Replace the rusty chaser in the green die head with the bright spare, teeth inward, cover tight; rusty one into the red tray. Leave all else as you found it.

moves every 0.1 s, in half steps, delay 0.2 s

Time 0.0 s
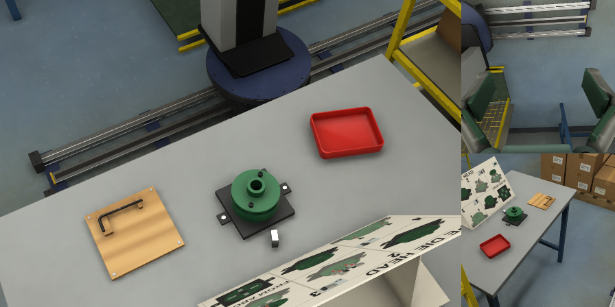C555 R425699535500600500412500453096e444646551

hold
B500498503
B500494511
B500488522
B500481534
B500474544
B499468553
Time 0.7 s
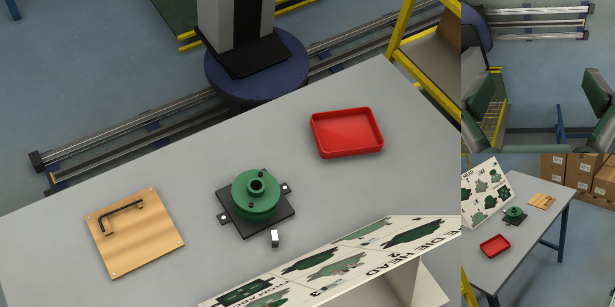C555 R427699529500600500414500450096e445646547

B497463562
B495459569
B493456574
B490454578
B487453581
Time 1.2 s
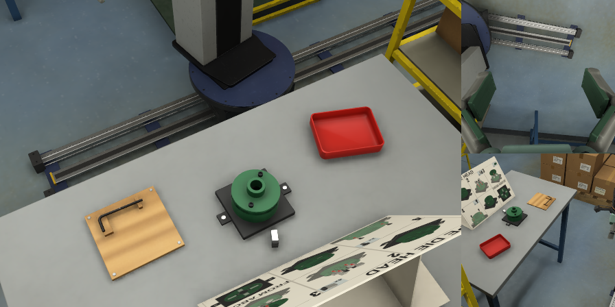C555 R436699501500600500427500432096e450646524

B484453582
B481454581
B479457578
B479461574
B479466568
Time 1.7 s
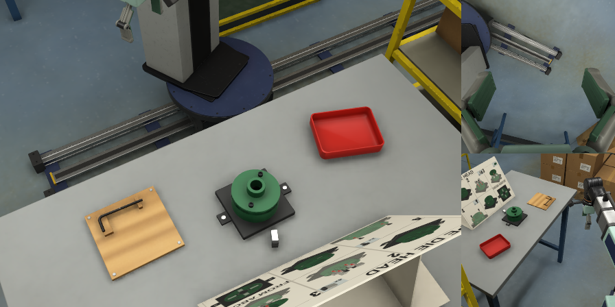C555 R451699474500600500447500415096e460646498

B479471562
B480476553
B483481544
B488486533
B492491523
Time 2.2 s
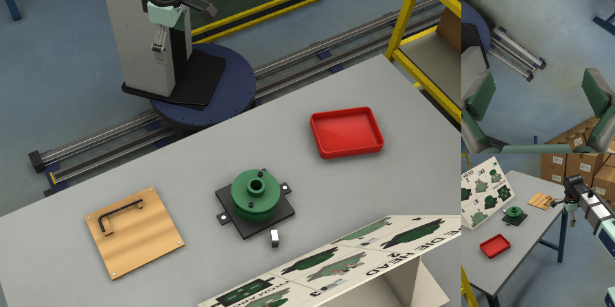C555 R469699459500600500470500404096e471646484

B495496511
hold
hold
hold
hold
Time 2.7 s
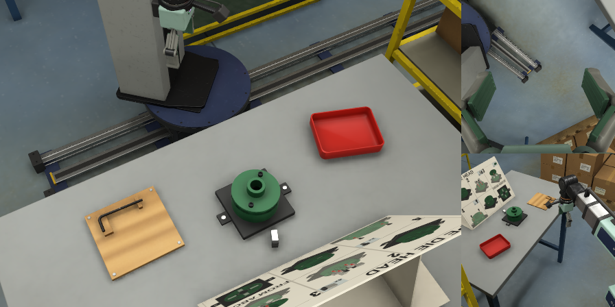C555 R473699456500600500476500403096e474646481

hold
R512502481500516500500
R526504459500534500500
R546508426500560500500
R563510402500582500500
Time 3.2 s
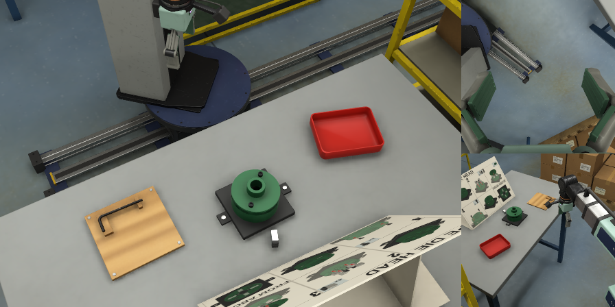C555 R473699456500600500474500403096e474646481

R577512383500598500500
R584512372500608500500
R588514367500614500500
R587514365500616500500
R587514365500616498500
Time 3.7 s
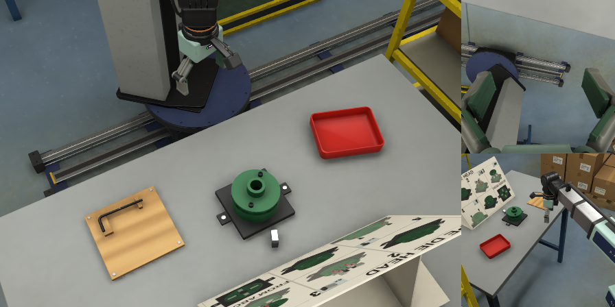C555 R487701435500600500423500436096e484647462

R587512365498614498500
R587514365498614500500
R587514365498614500500
R584514370500612500500
R579514380500604498500
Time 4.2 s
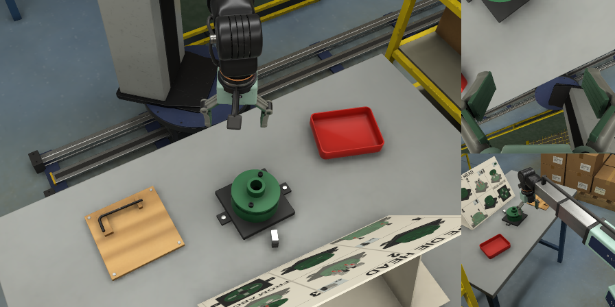C555 R504704408500600500400500510096e500649435

R560518407500580498500
R543524435498556500500
R522520465498530500500
hold
hold
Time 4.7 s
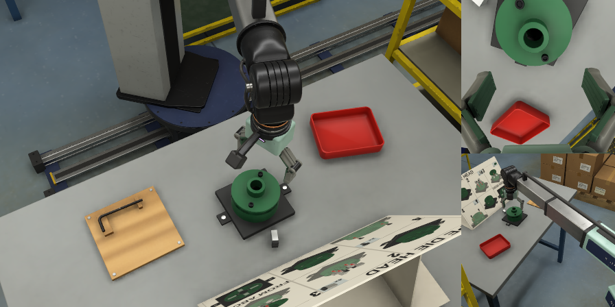C555 R517708388500600500423500564096e512652413

hold
hold
R490500481500500500460
R478500462500500500460
R463500436502500500460
R453504423502498500500
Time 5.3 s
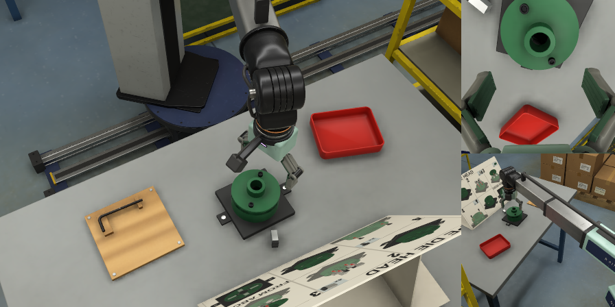C555 R518709386500600500425500566096e513653411

R455520427500498500460
R465536444500498500460
R480538466500498500473
R490532483
R497522494
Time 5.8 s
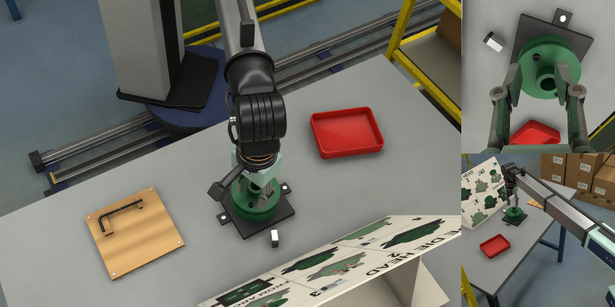C555 R510711373500600500425500566029e506655398

R500516498
hold
R500504500
hold
hold
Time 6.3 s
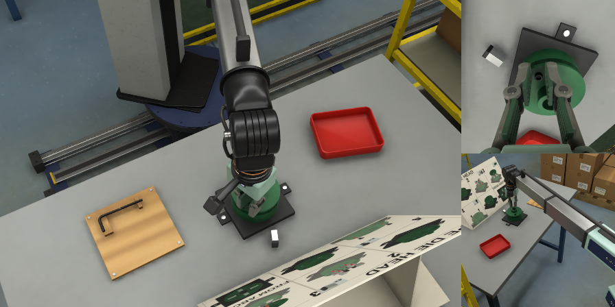C555 R508716371500600501424500565016e505660396

R500500500500494500484
R502500500500482500500
R504500498500444500500
R506500497500404500500
R508500497500372498500
R510500499500366498500
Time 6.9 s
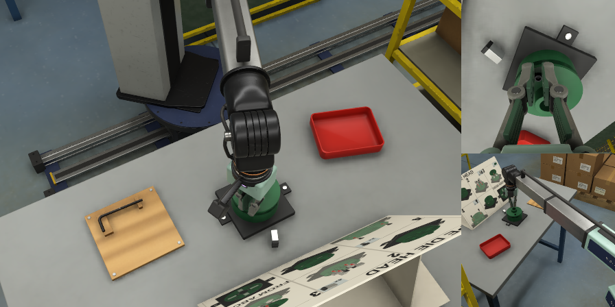C555 R509716371500600501415500552008e506660396

R508500499500400498500
R504500500498442500500
hold
hold
R500500500500498500500
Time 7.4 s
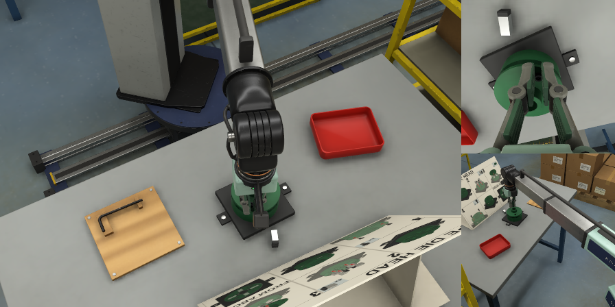C555 R510716371500600500401500488008e507660395

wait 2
R500494500500500500510
R500484500500502500507
R503464510500516500500
R507448523500538500500
R515456547500576500500
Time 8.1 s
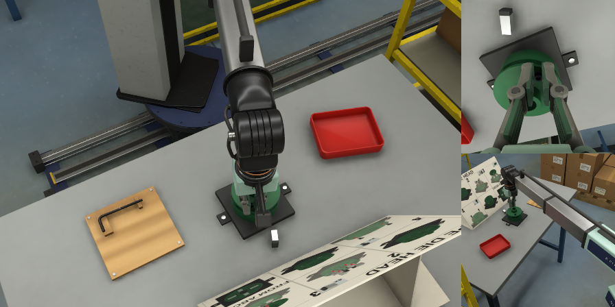C555 R510715371500600500401500484015e507659396

R522472568500612500500
R526490584500638500500
R526502588500644500500
R522520574500626500500
R516538557502596500500
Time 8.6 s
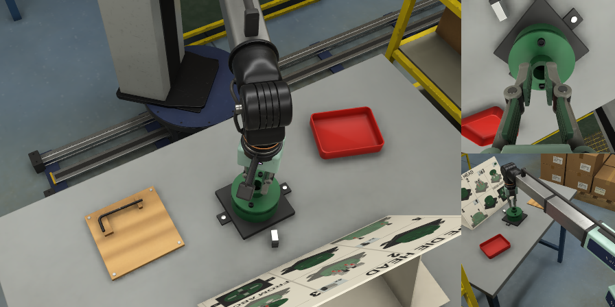C555 R513708380500600500407500536015e509653405

R510542533502558500500
R504536516
R503524506
R500516500500510500500
R502510498500544500500
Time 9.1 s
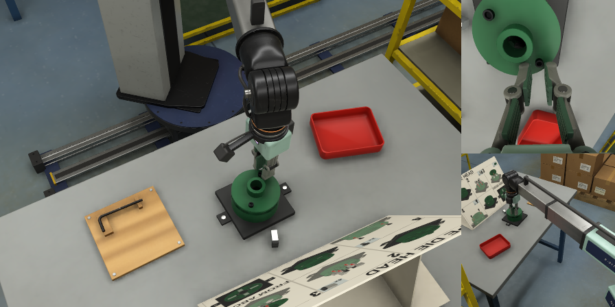C555 R516714391500600500446500584015e512658415

R502504496500578500500
R502502496500574500500
R502500496500548500500
hold
hold
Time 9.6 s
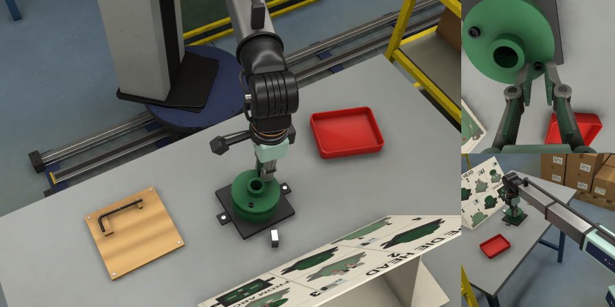C555 R517716390500600500474500597015e512660415

hold
hold
R498500500500494500485
R498500502500480500500
R498500504500444500500
R497500506500404500500
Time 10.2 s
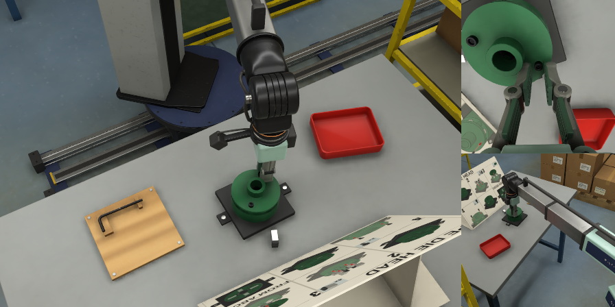C555 R517716390500600500482500598015e512660415

R497500506498374498500
R494500505498360498500
R492500505500354500500
R492500503500352500500
R492500501500352500500
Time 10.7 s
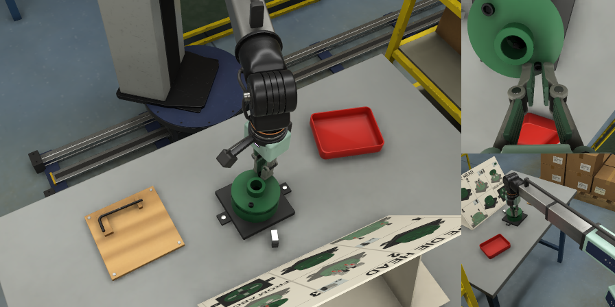C555 R516716391500600500436500577008e511660416

R490500499500352500500
R492500497500352500500
R491500495498352500500
R493500495498352500500
R493500493498360500500
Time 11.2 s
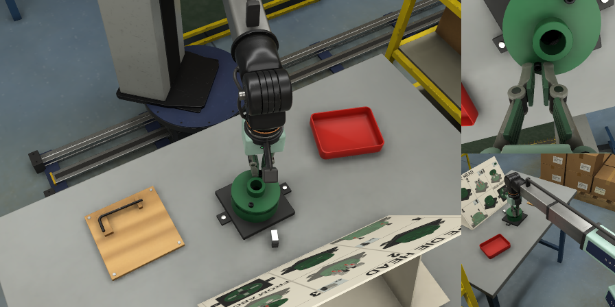C555 R514716392501600500403501477008e510660416

R495500494498398500500
R498500496500442500500
hold
hold
hold
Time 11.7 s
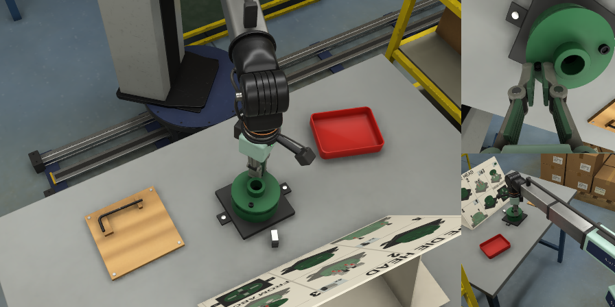C555 R513716391501600500451500413008e509660416

hold
R500500500500506500510
R500500500500520500506
R502500502500562502500
R504500504500606502500
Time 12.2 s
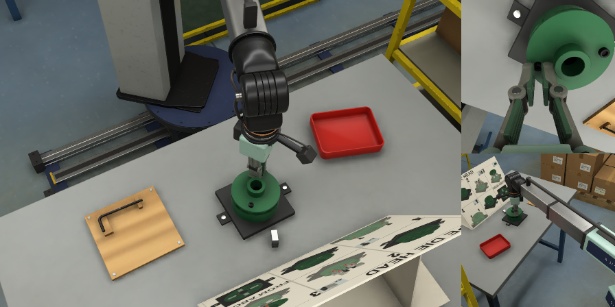C555 R513716391501600500453501412008e509660415

R507502505500640502500
R509500505500654500500
R511500505500660500500
R510500501500662500500
R510500499500662500500
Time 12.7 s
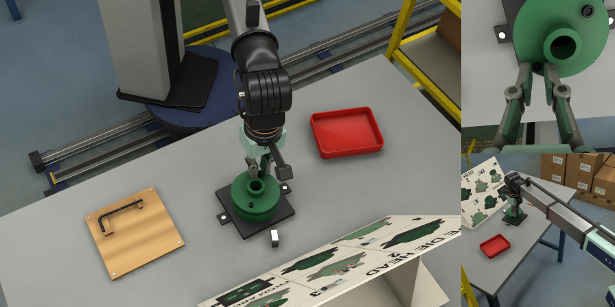C555 R514716392500600500405500470014e510660416

R510500497500664500500
R508500495500664500500
R507500493500664500500
R505500491500662500500
R503500490500654500500
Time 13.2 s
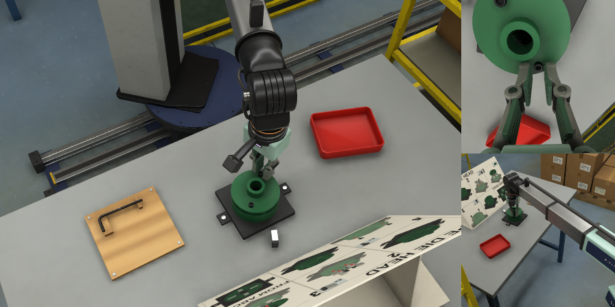C555 R516716391500600500431500573014e512660416

R501500492500614500500
hold
hold
R498500500500508500500
hold
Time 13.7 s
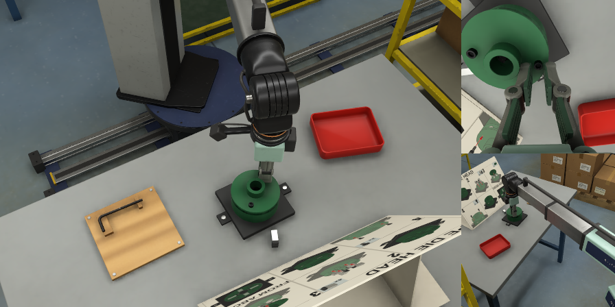C555 R517716390500600500506500600014e512660415

hold
hold
R498500500500494500486
R498500500500480500500
R498500502500438500500
R499500506500394500500
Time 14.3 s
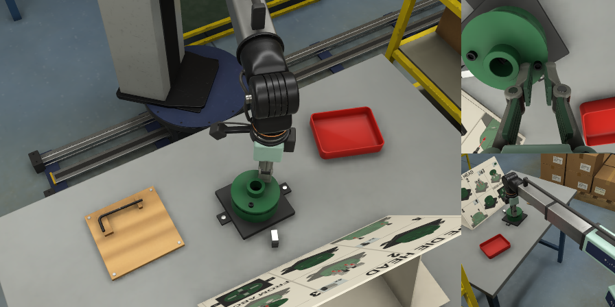C555 R517716390500600500507500600014e512660415

R497500506500360500500
R495500507500346500500
R493500507500340500500
R491500505500338500500
R490500503500336500500
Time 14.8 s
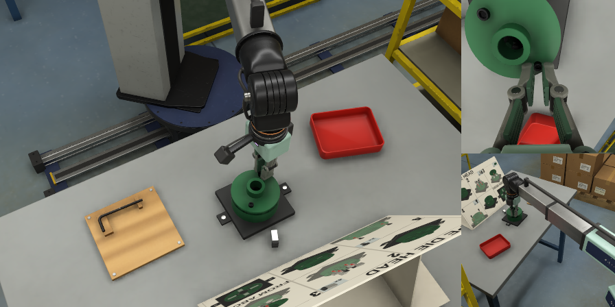C555 R516716391500600500435500576009e512660416

R490500501500336500500
R490500497500338500500
R489500495500338500500
R491500493500338500500
R493500493498344500500
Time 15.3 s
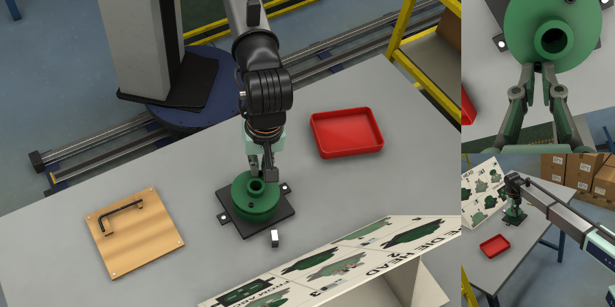C555 R514716392500600500401500486009e510660416

R495500494498386500500
R498500496498434500500
hold
R500500498500492500500
hold
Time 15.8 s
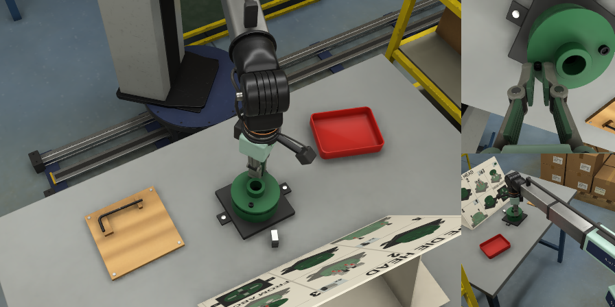C555 R513716391500600500452500412009e509660416

hold
R500500500500506500510
R502500500500520500505
R502500502500562500500
R505500506500606500500
R506500503500640500500
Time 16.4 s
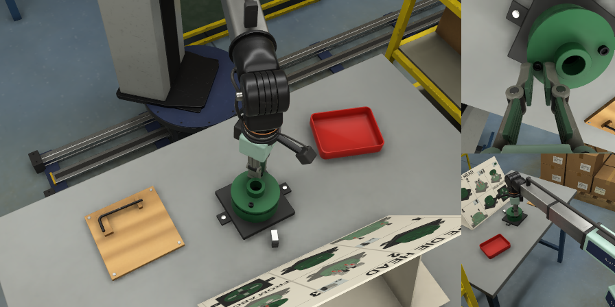C555 R513715391500600500449500414017e509659416

R509500505500656500500
R510500503500660500500
R510502501500662500500
R510500499500664500500
R510500497500664500500
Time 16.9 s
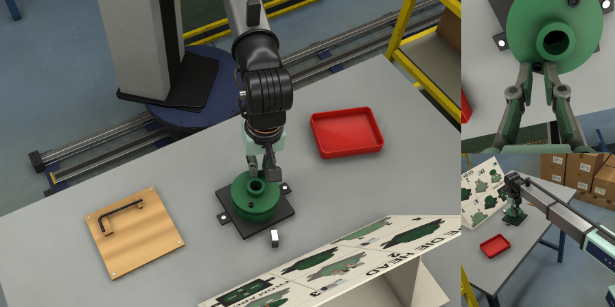C555 R515716392500600500400500491014e510659416

R508500495500664500500
R505500493500662500500
R505500491500662500500
R503500492500654500500
R501500494500614500500
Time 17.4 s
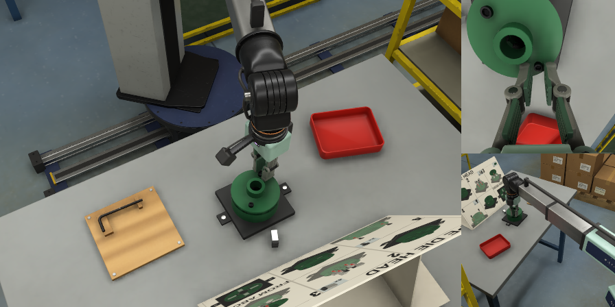C555 R516716391500600500449500586014e512660416

R502500496500566500500
R500500498
hold
hold
hold
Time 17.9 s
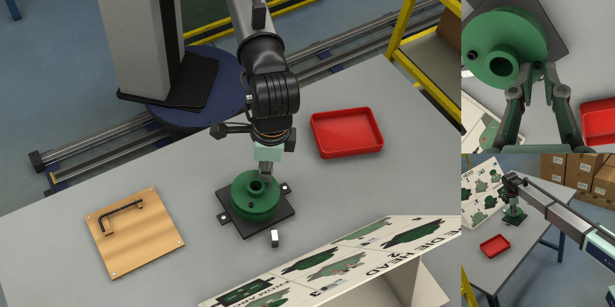C555 R517716390500600500507500600014e512659415

R498500500500494500486
R498500500500480500500
R498500504500438500500
R499500506500394500500
R497500508500360500500
R495500507500344500500
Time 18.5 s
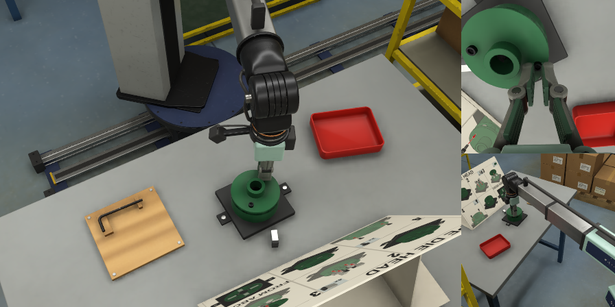C555 R517716390500600500490500600008e512660415

R493500507500340500500
R491500505500338500500
R490500503500338500500
R490500501500338500500
R490500499500338500500
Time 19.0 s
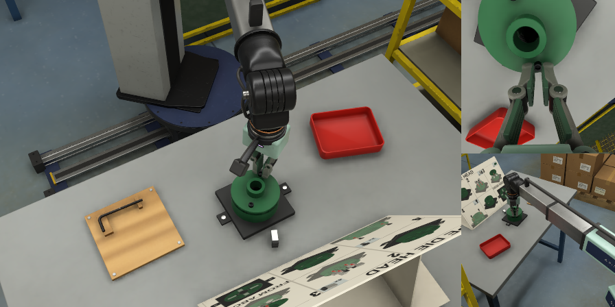C555 R515716392500600500409500540008e511659416

R490500497500336500500
R491500495500336500500
R493500493500344500500
R495500494500386500500
hold
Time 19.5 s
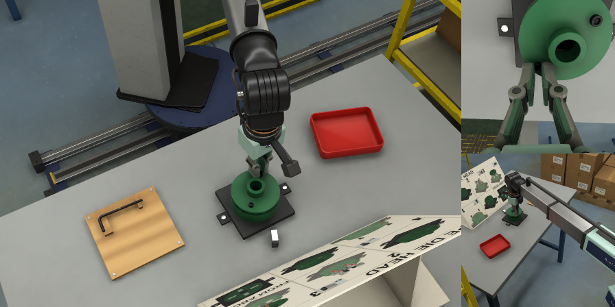C555 R513715391500600500424501435008e509659416

hold
hold
hold
hold
R500500500498506500510
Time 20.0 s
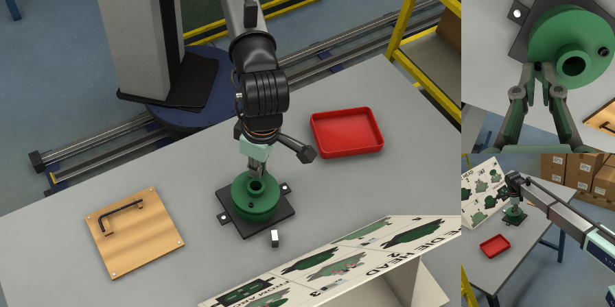C555 R513715391500600501454501411008e509659415

R500500500500520500506
R502500502500560500500
R504500504500604500500
R507502505500640500500
R509500505500656500500
R511500505500660500500
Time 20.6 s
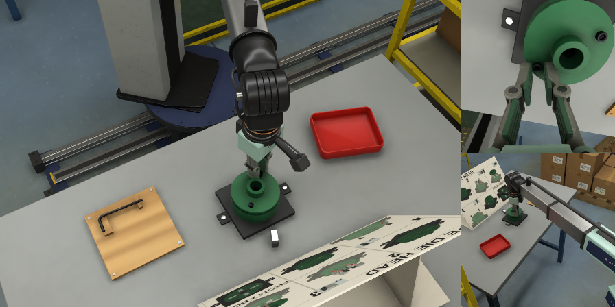C555 R513715391500600500426500433014e509659416

R510500501500662500500
R510500499500662500500
R508500497502664500500
R508500495502664500500
R507500493502664500500
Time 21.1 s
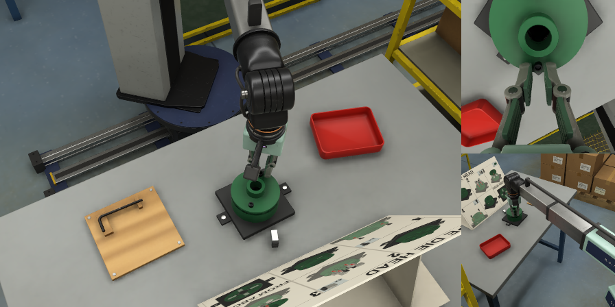C555 R515715392500600500406500535014e511659417

R505500491500662500500
R503500490500654500500
R501500492500614500500
hold
hold
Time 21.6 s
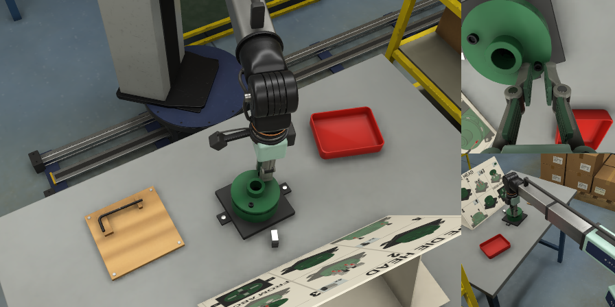C555 R516715390500600500479500598014e512659415

hold
hold
hold
R498500500500494500486
R498500500500480500500
R498500504500438500500
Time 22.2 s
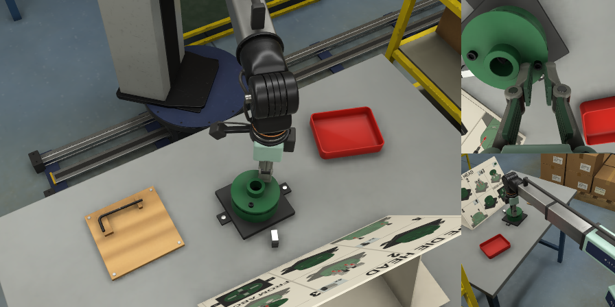C555 R517715390501600500507500600014e512659415

R497500506500394500500
R497500508500360500500
R495500509500346500500
R493500507498340500500
R491500505498338500500
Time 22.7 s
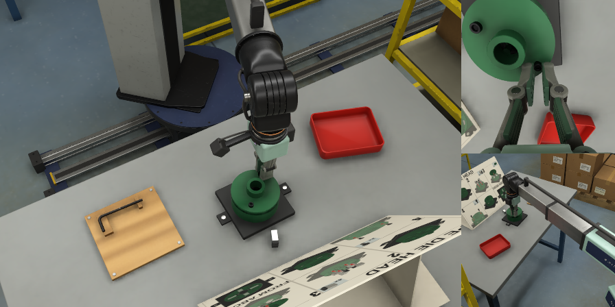C555 R516715391500600500453500588009e512659415

R490500503500336500500
R490500501500338500500
R490500499500338500500
R490500497500338500500
R491500495498336500500
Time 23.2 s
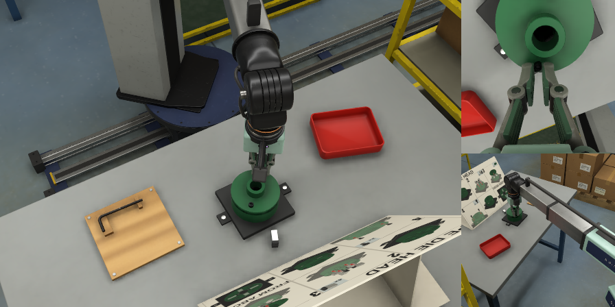C555 R515715392500600500400500497009e510659417

R493500493498344500500
R495500494498386500500
R498500496500434500500
hold
hold
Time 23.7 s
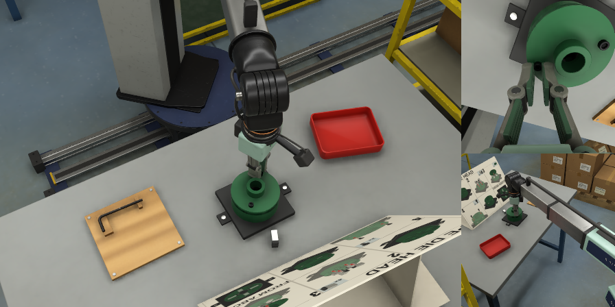C555 R513715391500600500448500415009e509659416

hold
hold
hold
R500500500500508500510
R500500500500520500505
R502500502500562500500
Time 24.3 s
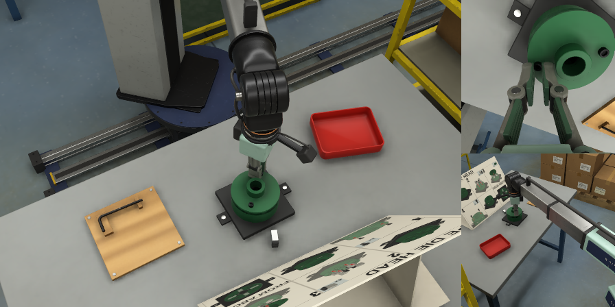C555 R513715391500600500454500411009e509659415

R505500506500606500500
R507500505500640502500
R509500505500654502500
R510500503500660500500
R510500501500662500500
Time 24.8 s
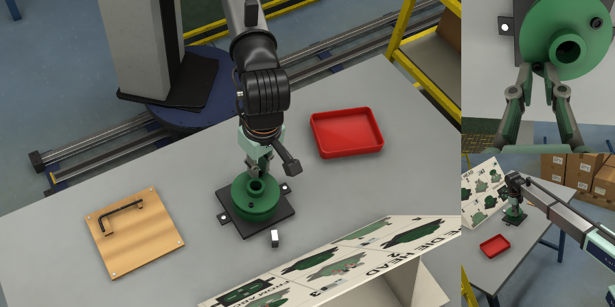C555 R514715392500600500413500450014e509659416

R510500499500664500500
R510500497500664500500
R508500495500664500500
R507500493500662500500
R505500491500662500500
